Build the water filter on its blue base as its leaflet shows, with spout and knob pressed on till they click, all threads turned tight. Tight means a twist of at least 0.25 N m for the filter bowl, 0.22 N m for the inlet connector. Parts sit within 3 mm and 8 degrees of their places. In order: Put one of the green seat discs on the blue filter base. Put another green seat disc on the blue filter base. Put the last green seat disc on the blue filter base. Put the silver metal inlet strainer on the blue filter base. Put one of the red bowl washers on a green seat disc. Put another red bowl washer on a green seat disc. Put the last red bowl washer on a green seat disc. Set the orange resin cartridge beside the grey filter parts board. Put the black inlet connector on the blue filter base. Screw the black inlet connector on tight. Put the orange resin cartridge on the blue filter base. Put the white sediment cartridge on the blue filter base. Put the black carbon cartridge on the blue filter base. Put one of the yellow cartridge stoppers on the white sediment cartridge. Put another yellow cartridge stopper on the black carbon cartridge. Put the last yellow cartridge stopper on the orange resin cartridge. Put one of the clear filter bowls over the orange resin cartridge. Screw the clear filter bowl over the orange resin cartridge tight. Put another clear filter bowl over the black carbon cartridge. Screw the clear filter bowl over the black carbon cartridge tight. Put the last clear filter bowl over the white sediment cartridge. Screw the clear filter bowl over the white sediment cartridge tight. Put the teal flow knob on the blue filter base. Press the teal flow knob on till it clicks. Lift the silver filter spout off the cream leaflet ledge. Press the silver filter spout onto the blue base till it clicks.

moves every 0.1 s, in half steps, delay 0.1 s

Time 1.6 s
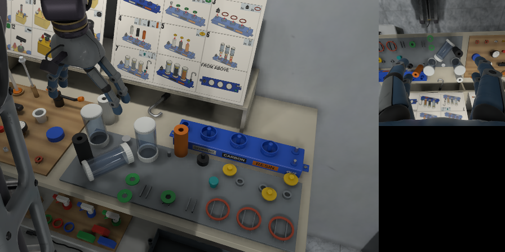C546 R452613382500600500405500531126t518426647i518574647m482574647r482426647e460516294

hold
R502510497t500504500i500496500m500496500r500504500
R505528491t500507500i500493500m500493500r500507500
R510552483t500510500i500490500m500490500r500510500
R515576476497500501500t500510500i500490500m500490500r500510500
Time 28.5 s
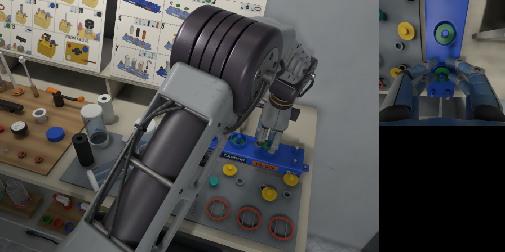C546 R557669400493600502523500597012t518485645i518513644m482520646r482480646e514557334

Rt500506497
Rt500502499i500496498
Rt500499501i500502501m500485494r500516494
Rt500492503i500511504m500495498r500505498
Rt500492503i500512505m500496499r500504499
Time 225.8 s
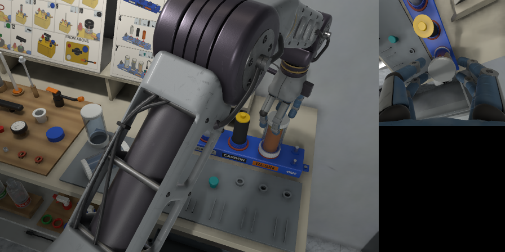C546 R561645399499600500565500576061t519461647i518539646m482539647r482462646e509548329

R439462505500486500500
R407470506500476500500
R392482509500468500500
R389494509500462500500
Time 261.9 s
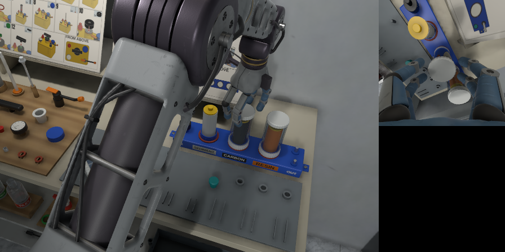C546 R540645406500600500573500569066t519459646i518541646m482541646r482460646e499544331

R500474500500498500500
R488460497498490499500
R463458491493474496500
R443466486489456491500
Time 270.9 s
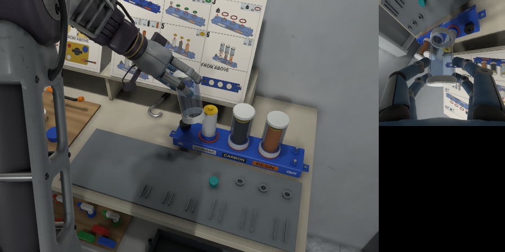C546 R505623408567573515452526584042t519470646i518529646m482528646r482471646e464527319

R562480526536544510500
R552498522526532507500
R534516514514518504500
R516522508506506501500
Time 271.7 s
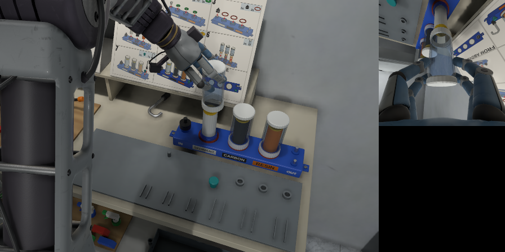C546 R519623414565574514479501598042t519470646i518529646m482528646r482471646e469530323

R500500500499500502500
R503500499498500508500
R503500499498500511500
R500502500
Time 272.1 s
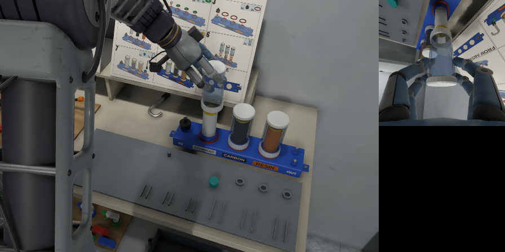C546 R519623413563577513479501598042t519470646i518529646m482528646r482471646e470530323

R499516502
R500532500
R501548498
R500562500
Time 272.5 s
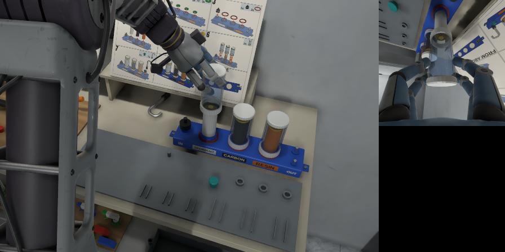C546 R519628413561578513479500598042t519470646i518529646m482528646r482471646e470532326

R499570502
R498572499i501467487m501468488r501532489
R498566499
R500554500
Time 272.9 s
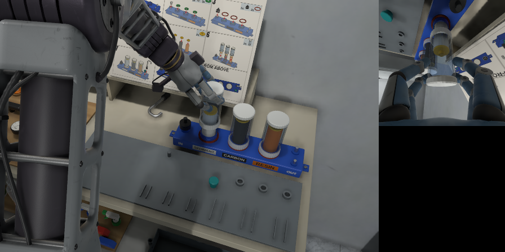C546 R519641414562578513479501598042t519470646i518529646m482528646r482471646e471536331

R500536500
hold
R500502500
hold
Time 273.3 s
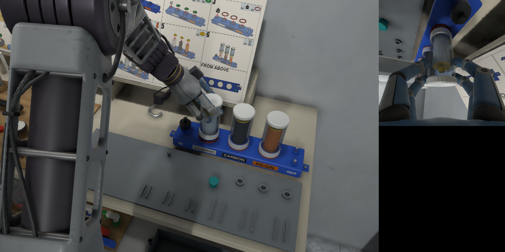C546 R519649414561578513479501598044t519469646i518529646m482529646r482469646e471539335

hold
Rt499511497i501483495m501483495r501517496
Rt500499500i500499500m500499500r500501500
Ri500501500m500501500r500499500
hold
Rt500500499
Rt500499500i500501500m500501500r500500499
Rt500496500i500505500m500505500r500496500
Rt500492501i500509500m500509500r500492500
Rt500494500
Rt499498500i500504500m500504500r500496500
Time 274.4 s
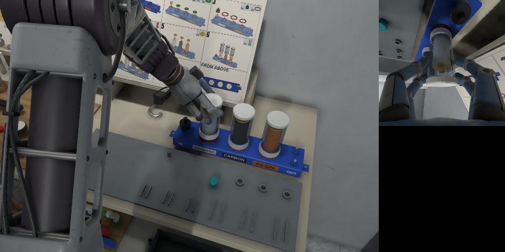C546 R519650414561578513479501598055t519464646i518535646m482534646r482465646e471539335

hold
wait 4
R500498500
hold
hold
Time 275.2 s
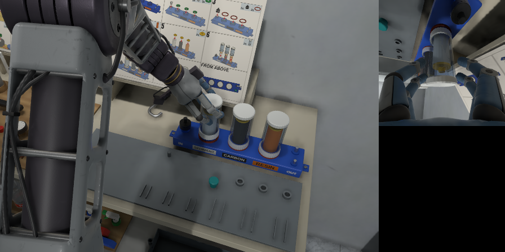C546 R519649414561578513479501598061t518462646i518539646m482538646r482461646e471539335

R500490500
R500474500
R500454500
R500438500
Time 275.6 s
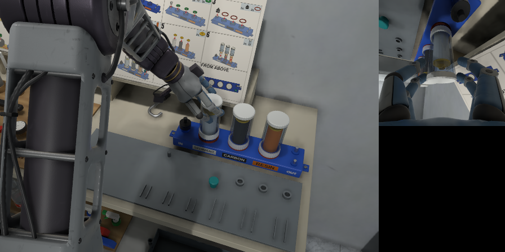C546 R519645414561578513479500598061t518462646i518539646m482538646r482461646e471537332

R501440498490492501500
R500456500473478502500
R502474501460468504500
R502484501456460506500
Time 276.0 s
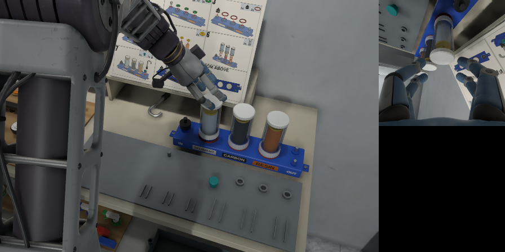C546 R519634413559580509468513594061t518462646i518539646m482538646r482461646e471534329

R502488501456456511500
R502490501458456512500
R502494501461456514500
R502494501465454516500
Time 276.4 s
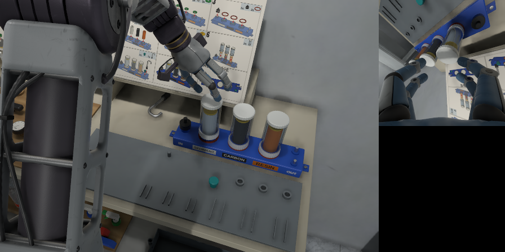C546 R519632413552585501442534574061t518462646i518539646m482538646r482461646e473535330

R504492500468454518500
R503492499471454517500
R502494501474452519500
R503496499477452519500
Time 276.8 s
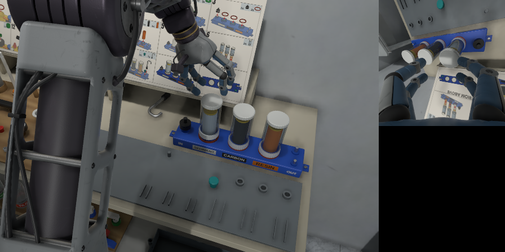C546 R519631413541591496417539540061t518462646i518539646m482538646r482461646e476537331

R504498500480452521500
R504502500483452520500
R504506500486452519500
R501506498489452519500
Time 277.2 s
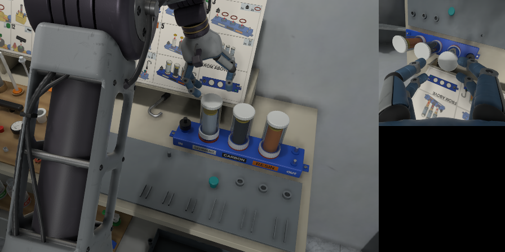C546 R520630413529596494404529502061t518462646i518539646m482538646r482461646e480538331

R503504499490454520500
R503504499493454519500
R503508499496454518500
R503508499498454518500
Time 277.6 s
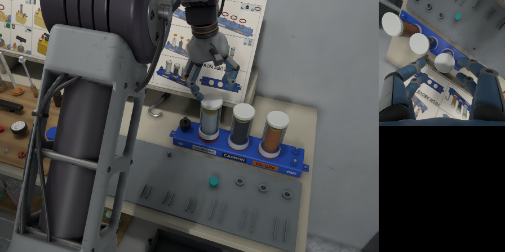C546 R520632413515599495408512462061t518462646i518539646m482538646r482461646e484539331

R502510501500456516500
R503510499502458515500
R501514498503464514500
R501520498502474508500
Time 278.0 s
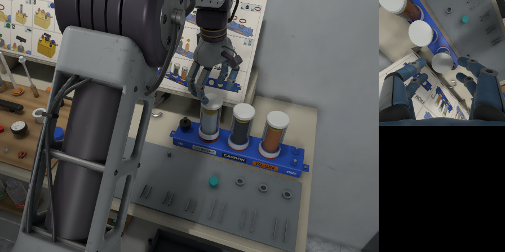C546 R520634413504600499425502434061t518462646i518539646m482538646r482461646e487539331

R500520500501484505500
hold
hold
hold
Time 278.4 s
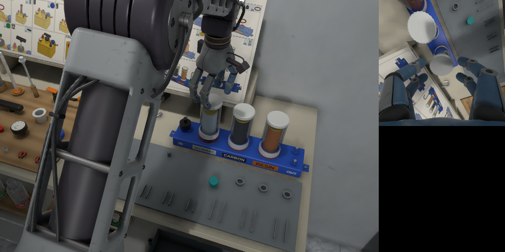C546 R520637413500600500432500427061t518462646i518539646m482538646r482461646e488540331

R500512500
R500522500
R500528500
R500524500
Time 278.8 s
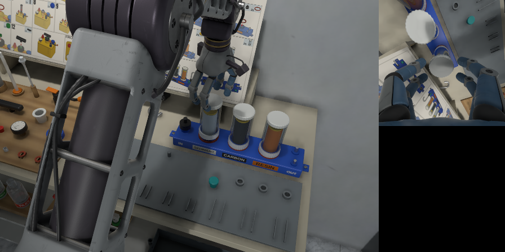C546 R520640413500600500432500427061t518462646i518539646m482538646r482461646e488541332

R500516500
hold
hold
hold
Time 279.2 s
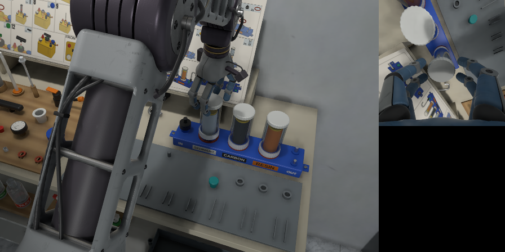C546 R520643413500600500432500427061t518462646i518539646m482538646r482461646e489541333

R500500500500502500500t500503500i500497500m500497500r500503500
Rt500505500i500495500m500495500r500505500
R499500502500504500500
R499500502500510500500t500505500i500495500m500495500r500505500
R500500500500528500500t500504500i500495500m500496500r500505500
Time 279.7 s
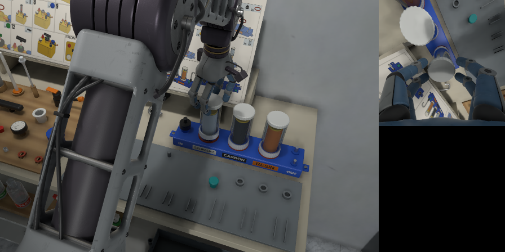C546 R520643413500600500430500429052t518466646i518535646m482534646r482465646e489542333

R501500498500550500500t500504500i500495500m500496500
R500500500500578500500t500504500i500495500m500496500r500504500
R500500500500600500500t500504500i500495500m500496500r500504500
R500500500500610500500t500501500i500495500m500501500r500499500
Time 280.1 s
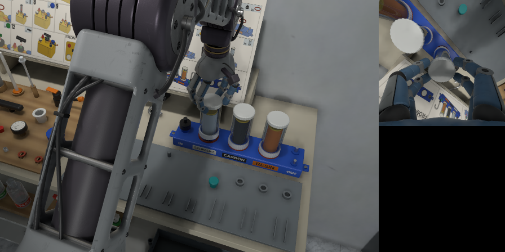C546 R520643413500600500405500468043t518470646i518529647m482530646r482469646e489541333

R500500500500612500500t500503499i500495499m500495499r500505499
R500502500500612500500t500510497i500485495m500484496r500515496
R500502500500614500500t500517495i500475491m500474492r500525492
R500500500500614500500t500518495i500474491m500474492r500526492
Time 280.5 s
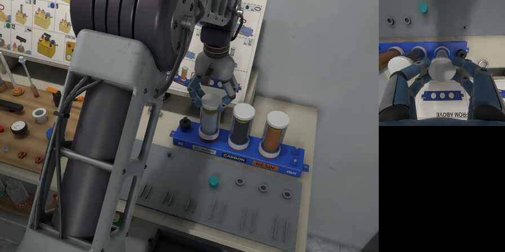C546 R520643413500600500413500550039t518472646i518527646m482529646r482471646e489542333

R503500499500612500500
R503500499500612500500
R501500498500612500500i500474491
R501500498500612500500
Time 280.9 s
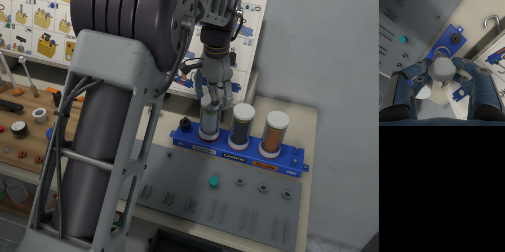C546 R520643413500600500471500596037t519473646i518527646m482528646r482472646e489542333

R503500499500612500500
R503500499500614500500
R501500498500614500500
R501500498500612500500
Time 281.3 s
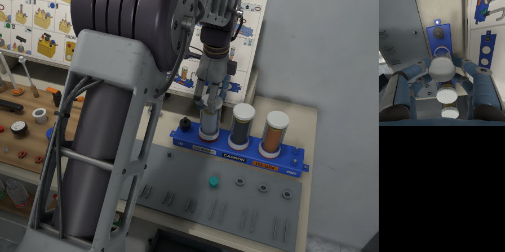C546 R520643413500600500562500579037t519473646i518527646m482528646r482472646e489542333

R501500498500612500500
R502500497500612500500
R502500497500612500500
R502500497500612500500
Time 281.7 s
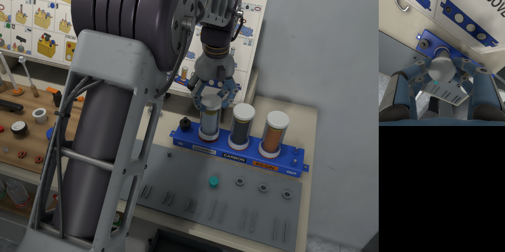C546 R520643414500600500599500516038t519473646i518527646m482528646r482472646e489542333

R502500497500614500500
R499500497498614499500
R499500497498612499500
R499500497500612500500
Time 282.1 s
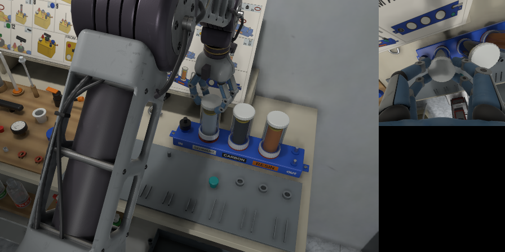C546 R520644413500600500577500436037t519473646i518527646m482528646r482472646e489542333

R499500497500608500500
R499500497500588500500
R499500497500564500500
R499500497500536500500
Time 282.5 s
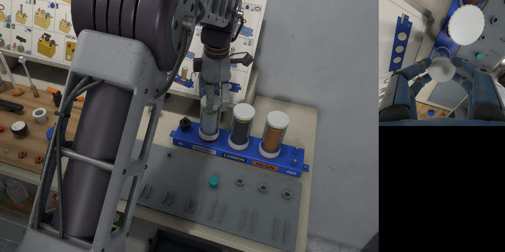C546 R520644413501600501505501400037t519473646i518527646m482528646r482472646e489541333

hold
hold
Rt500513496i500481494m500481494r500519494
R498500499497496501500t500504499i500493499m500493499r500507499
